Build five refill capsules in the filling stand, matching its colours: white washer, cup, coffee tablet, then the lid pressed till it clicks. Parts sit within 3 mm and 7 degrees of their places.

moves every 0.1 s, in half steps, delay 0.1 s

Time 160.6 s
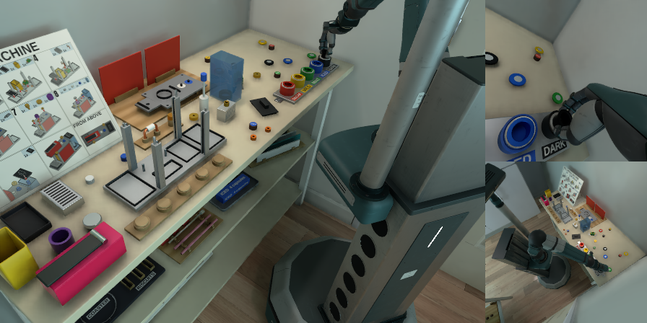C542 R594646574500600500485501599024t515528623i524567625m507567625e613541475

Rt501500500i500499500m500499500
Rt500498500i500502500m500502500
Rt500496500i500504500m500505500
Rt500491500i500510500m500510500
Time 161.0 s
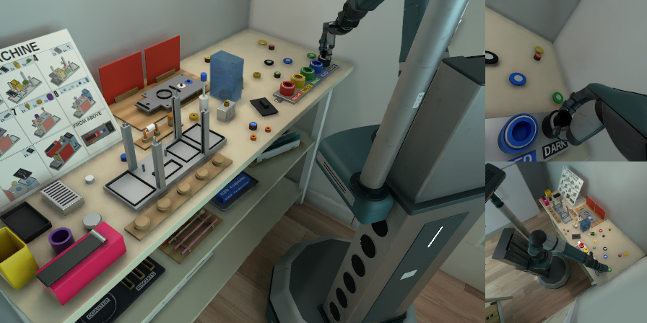C542 R594646574500600500485500599027t516526624i524568625m507568625e612541476

Rt500491500m500511500
hold
Rm500502500
hold
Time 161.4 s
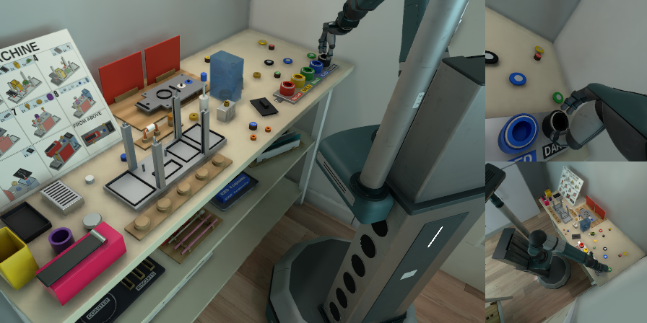C542 R594646574500600500485500599046t515517624i524577625m507579625e612541476

hold
R497492503t500503500i500496500m500496500
R494482505
R476474515501496502500m500496500
R452472530501492502500t500503500i499500500m500499500
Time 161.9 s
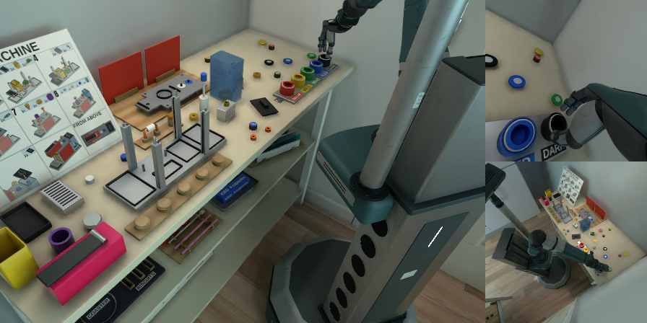C542 R593644574500600500485500599040t515519624i524574625m507575625e612541475

R430480547500488500500t500501500i499500500m500499500
R415490557500486500500t500502500i500499500
R406498560500486500500t500499500i500501500m500501500
R405500561500486500500t500503500i500499500m500499500
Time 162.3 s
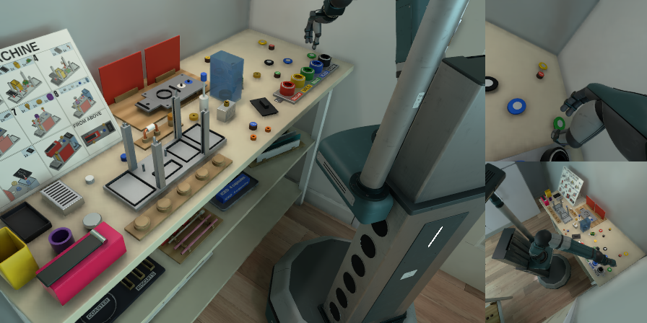C542 R576640586500600499475501597038t516521624i524573625m507574625e606546484

R403502562501486502500t500507500i500497500m500497500
R403502562501488502500t500510498i500495499m500495499
R408510558501490502500t499497500i500501500m500500501
R414526553501490502500m500502501
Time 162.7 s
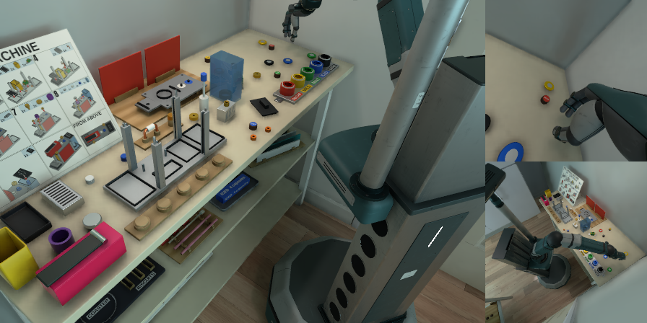C542 R557641599500600499467501594028t516528623i524570625m507571624e598557495

R432538543503492500500
R452536530503494500500t500497501
R473524515
R488510505
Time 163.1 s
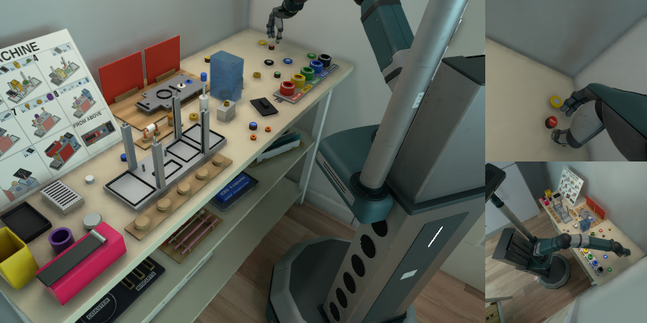C542 R547647606501600500462500593038t515520624i524573625m507573625e593566502

hold
hold
R499512498500500500500
R499524496
R499530496
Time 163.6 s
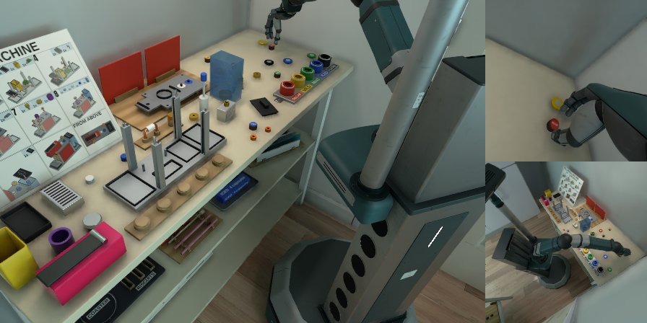C542 R546649606500600500462500593038t515520624i524573625m507573625e592568503

R499524498t500501500i500501500m500499500
R500518500t501505499i500499500m500498499
R500512500t500502500i500498500m500498500
Rt500504499i500499500
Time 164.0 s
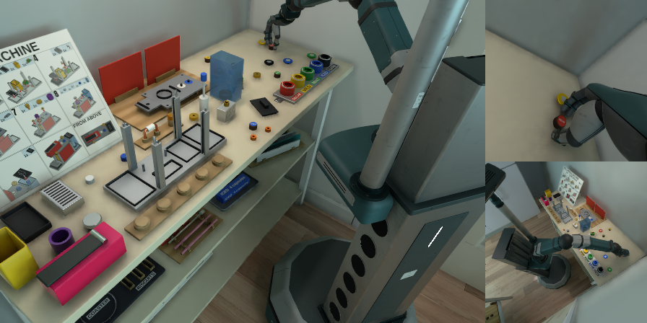C542 R546654605500600500462500593037t515522624i524574625m507573625e591570504

R500502500t500506499i500497500m500497499
Rt500501500i500500501m500499500
Rt500504500i500498500m500498500
Rt500501501i500491500m500496501
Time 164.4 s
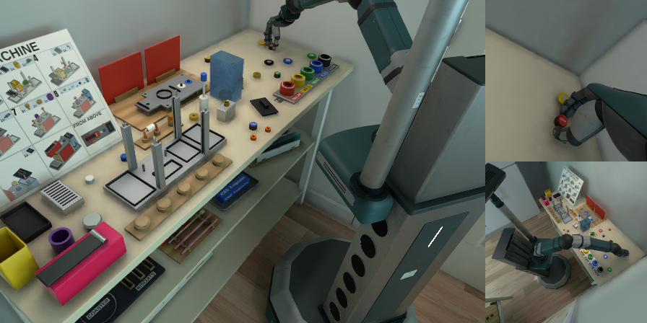C542 R546655605500600500462500593029t515527623i524571625m507570625e591570504

Rt500502501i500494500
Rt500503501i500495500m500495500
Rt500504500i500496500m500494500
Rt500503499i500497499m500498499
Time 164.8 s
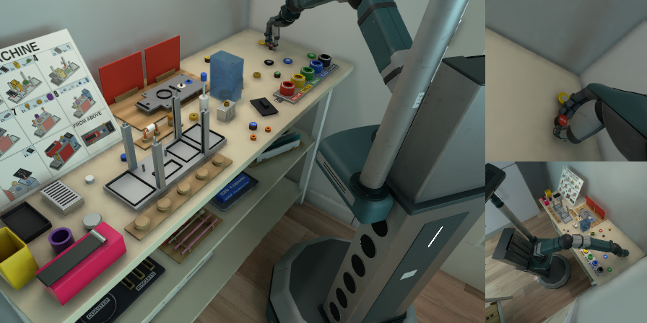C542 R546655605500600500462500593022t515528625i524565626m507566626e591570504

Rt500507498i500495499m500496499
Rt501511497i499495499m500496498
Ri499495499
Rm499495498
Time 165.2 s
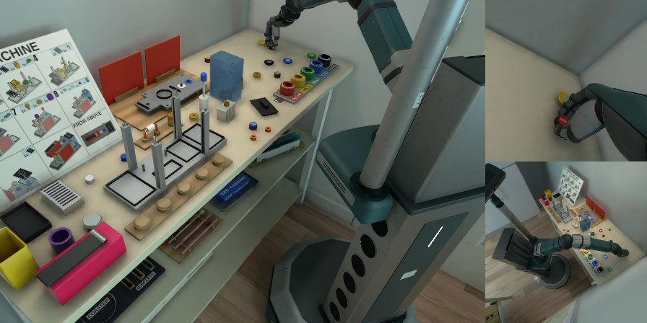C542 R546655605500600500462500593017t515531624i524562625m507563625e591570504

Ri499494498
hold
hold
R502486496
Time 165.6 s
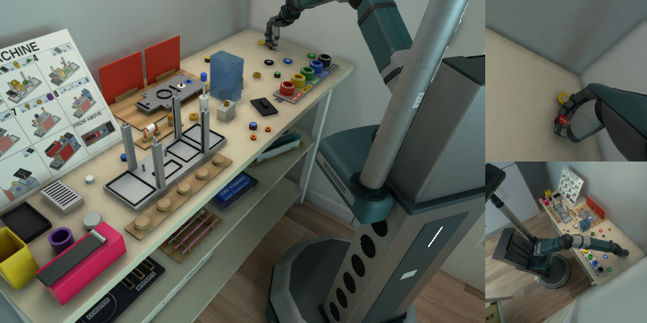C542 R546655605500600500462500593016t515531624i524562625m506563625e591570504

R501470489
R502448472500498500500
R504434452
R507438428500496500500
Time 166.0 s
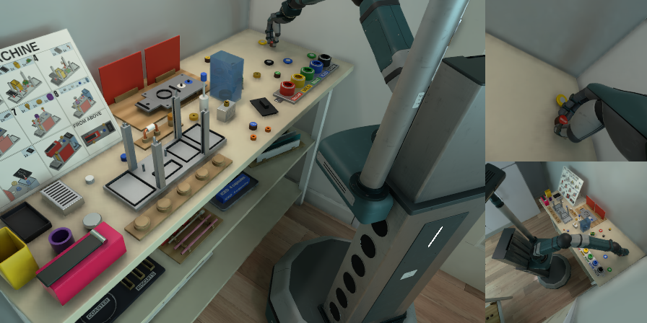C542 R546649603500600500462500592016t515531624i524562625m506563625e592566501

R508452411500496500500
R509474400499494498500
R510490392499494498500
R508500387499492498500
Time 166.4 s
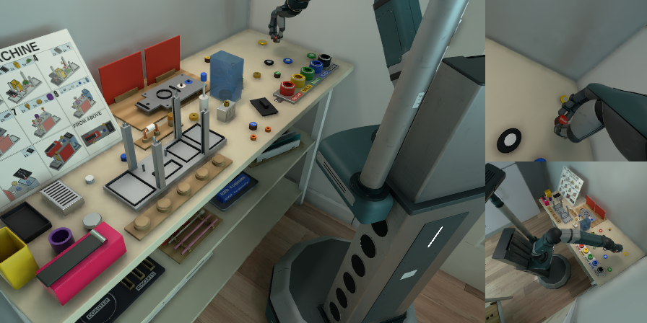C542 R548639583500600501458499591016t515531624i524562625m506563625e597548483

R508500387499492498500
R508500390499492498500
R508500387497492500500
R508502387497492500500
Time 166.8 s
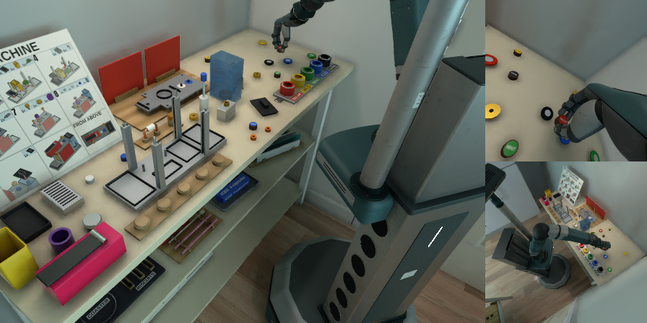C542 R550639563500600501454499589016t515531624i524562625m506563625e601541472

R507502388500490500500
R507500388500488500500
R507500388499488498500
R507504391497488500500
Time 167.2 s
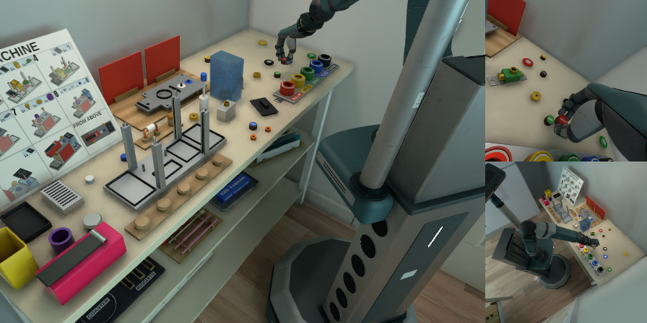C542 R552639540500600501448499585016t515531624i524562625m506563625e607535456

R506508400497488500500
R504512422499490498500
R501514449499492498500
R499512474
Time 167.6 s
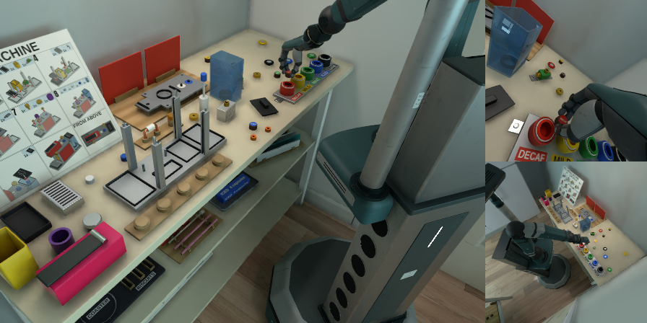C542 R554641519500600501440499580016t515531624i524562625m506563625e615532443

R497504490
hold
Rt500510498m501496499
R500500500500500500500
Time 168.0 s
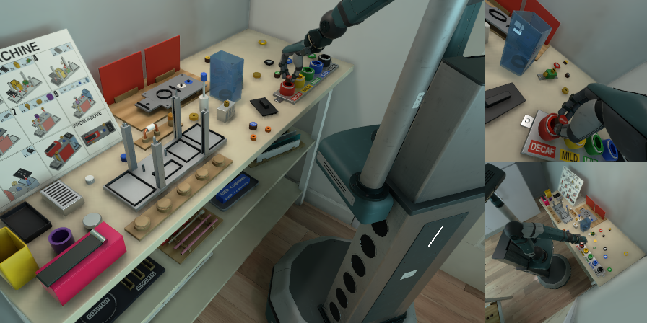C542 R553642517500600500439500579016t515531624i524562625m506563625e615532443

hold
R500504500
R500510497t500509497i499496499
R500514497t500508497
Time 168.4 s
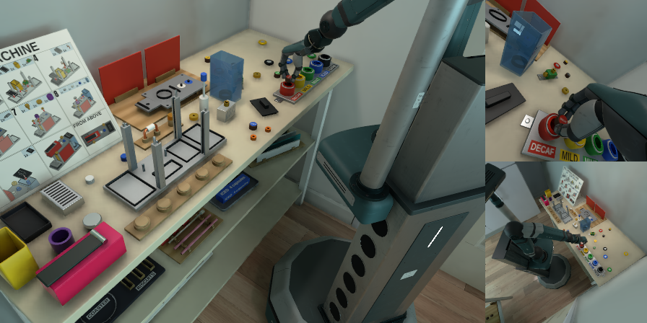C542 R553642517500600500439500579016t515531625i524562625m507563625e614532443

R500514500t500507498m500497499
R500512500m500496498
R500508500t501509498i499495499m500495498
R500504500t500505499i500498499m500498499
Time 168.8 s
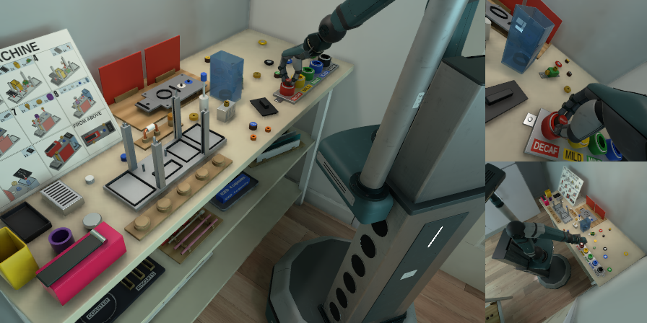C542 R553645517500600500439500579017t514531624i524562625m507563625e613533445

Rt500501500i500501500m500500501
Rt500498500i500503500m500503500
Rt500496500i500505500m500505500
Rt500496500i500505500m500505500
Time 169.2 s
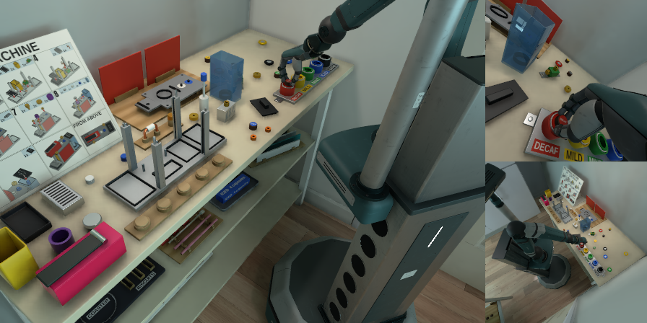C542 R553645517500600500439500579020t514529625i524564625m507564625e613533445

hold
Rm500503500
Rm500503501
R497494503t500495500i500505500m500508501
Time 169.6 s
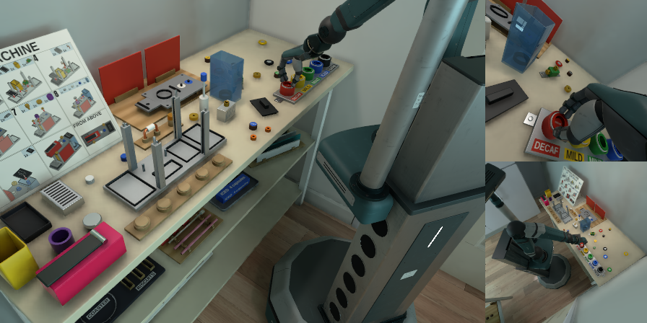C542 R553645517500600500439500579027t514526625i524568625m507569625e613533445

R494484505t501495500
R477476517500498500500m500504500
R456476532500496500500i500502500m500500499
R435484548500494500500t500499500
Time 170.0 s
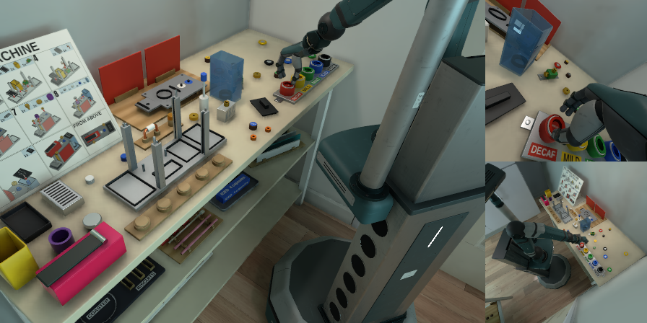C542 R550642519500600500438500579038t515521625i524573625m507575626e612533446

R422492557500494500500m500499500
R416496562500494500500
R413500564501494502500
R413500562501496502500
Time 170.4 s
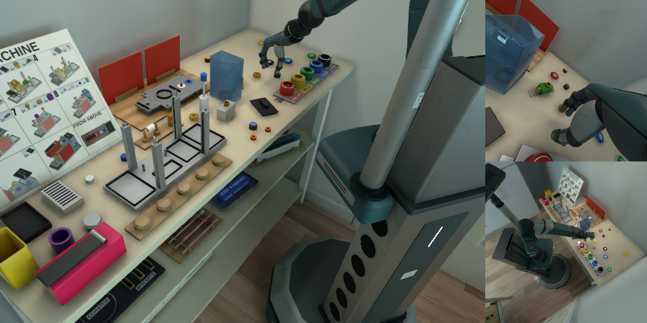C542 R535640531501600500435501576038t515521625i524573625m507574625e601537459

R413500562501496502500
R414500563501496502500
R414500563501496502500
R413500562501496502500
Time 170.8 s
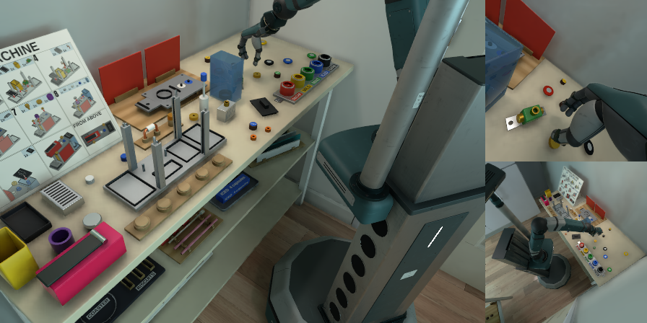C542 R519640543500600500433501574038t515521625i524573625m507574626e592542468

R413500562501496502500
R414500563
R416502565501498502500
R419512559501498502500
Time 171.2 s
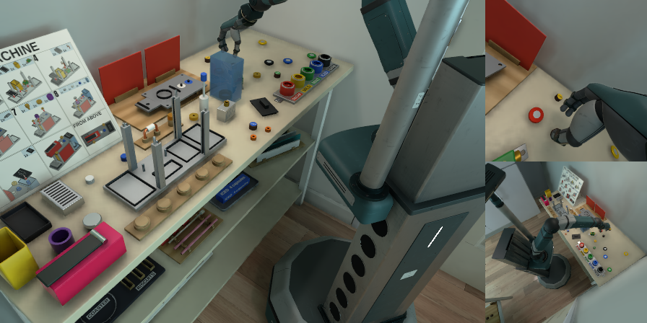C542 R501641556500600500431501573038t515521625i524573625m507574626e580553479

R425528554501498502500
R442536542501498502500
R459532530
R477520517
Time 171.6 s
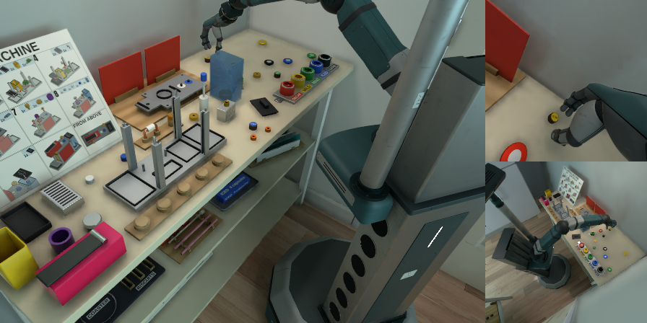C542 R486646568501600499430501571038t515521625i524573625m507574626e568572490

hold
R498502501
hold
hold
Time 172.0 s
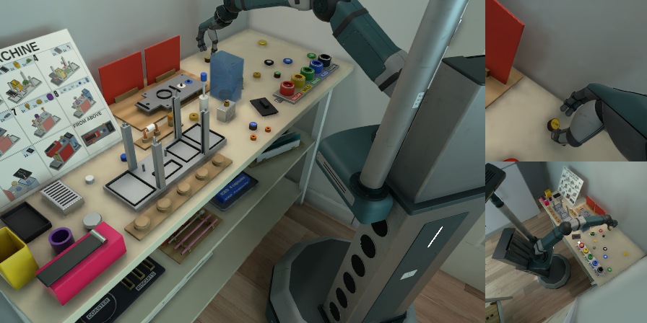C542 R484648569500600500430500571038t515521625i524573625m507574626e567574490

R500512500
R498522501
R498528501
R498526501t500502500m500499500
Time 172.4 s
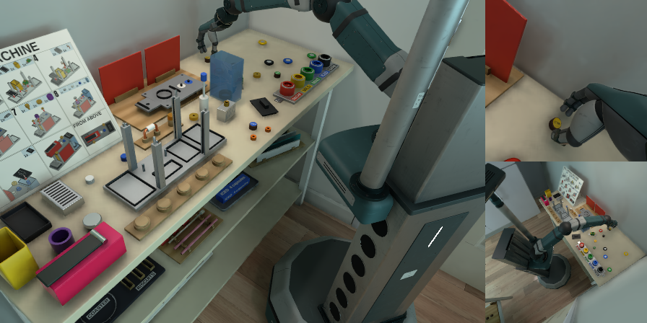C542 R483650569500600500430500571038t515521625i524573625m507574626e566574491

R500520500t500506499i500498500m500497499
R500512500t500501500i500500501m500499500
Ri500498500m500499500
Rt500498500i500499500
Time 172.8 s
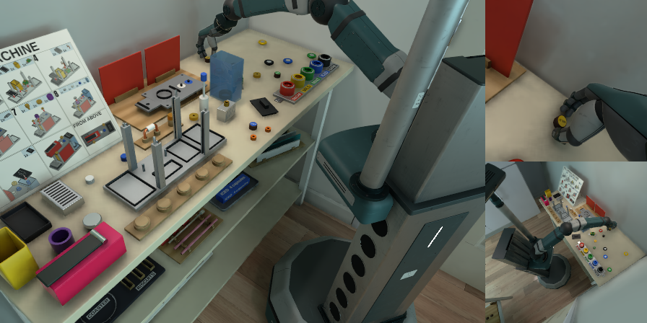C542 R483655570500600500430500571033t515524624i524572626m507572625e566576491

Rt500504500i500493499m500494500
Rm500490500
Rt500505500i500495500m500495500
Rt500504500i500496500m500495500
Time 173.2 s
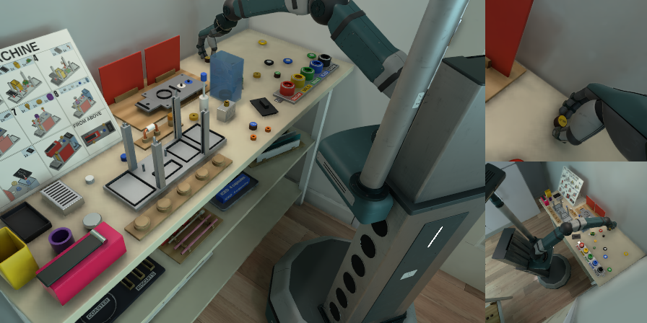C542 R483655570500600500430500571025t515526624i524567625m507565625e566576491

Rt500504500i500496500m500497500
Rt500504500i500496500
Rt500502499i499500500m500499499
Rt500505498i499499499m500497498
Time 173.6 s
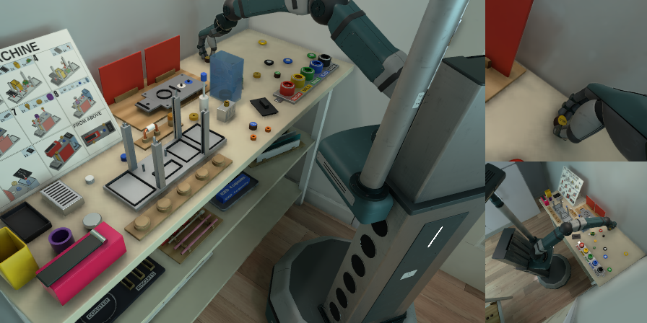C542 R483655570500600500430500571019t515529625i524563625m507563626e566576491

R502498499t500508498i499498499m499496498
R504488499i500497499
R510472497i500497499
R526448488t500507498i500496499m500495498
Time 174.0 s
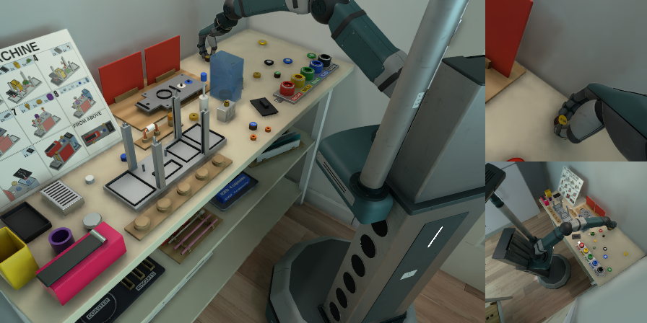C542 R484652569500600500430500571017t515531624i523563625m506563625e566574491

R544434478500502500500
R565436468500504500500t500508498
R581452462499506498500t500509498
R593474457499506498500
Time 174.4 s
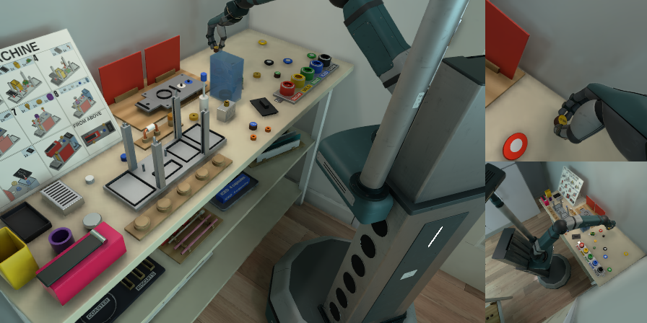C542 R494641564499600500431499573017t515530624i524562625m506562625e573563486

R600490456499506498500
R601500455499508498500
R603500454499508498500
R603500454499508498500
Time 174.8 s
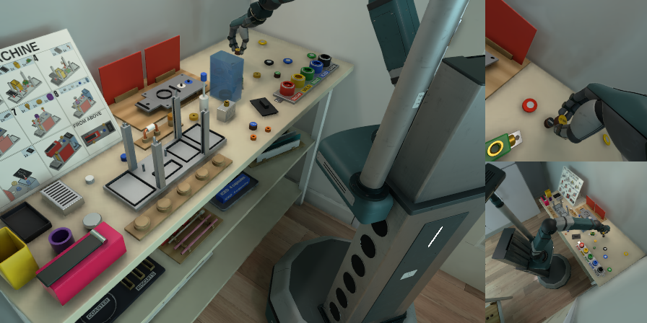C542 R516639554500600500436499577017t515531624i524562625m506563625e588546474

R603500454499510498500
R604502455499510498500
R603500454499510498500
R603500454499512498500
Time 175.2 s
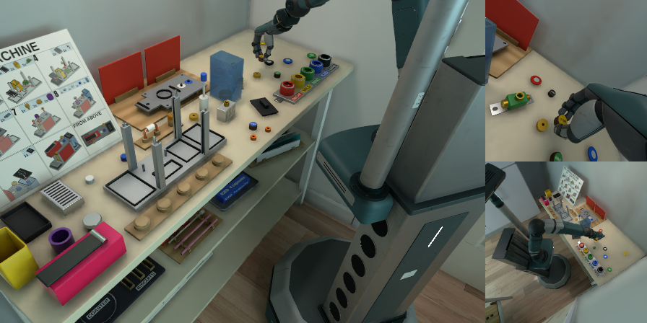C542 R537639543500600500441499581017t515531624i524562625m506563625e600538462

R604502455499514498500
R601504458499514498500
R592508460499514498500
R572512470499510498500
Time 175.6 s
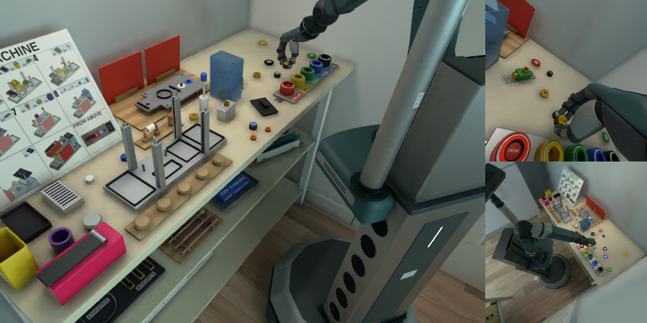C542 R557640534499600500449499586017t515531624i524562625m506563625e611533451

R550514481499506498500
R526510493499504498500
hold
hold
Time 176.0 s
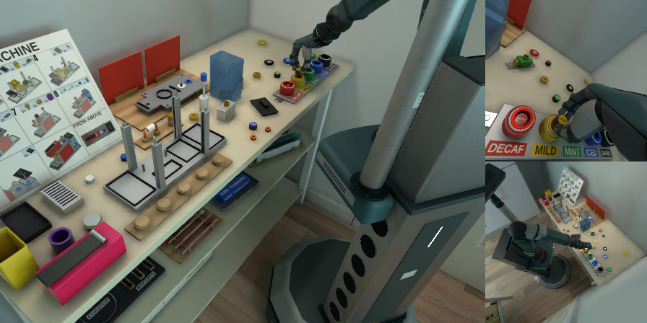C542 R563642531500600500452500588017t515531624i524562625m506563625e613533448

hold
R501506502
R503512500
R503516500
R502514499
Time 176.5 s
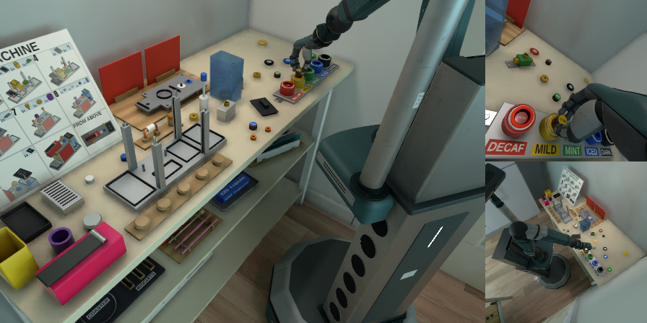C542 R564643531500600500452500588017t515531624i524562625m506563625e612533449

R500510500
R500508500t499506498m500496499
Rt500502500i500499500m500499500
Rt500499500i500501500m500501500
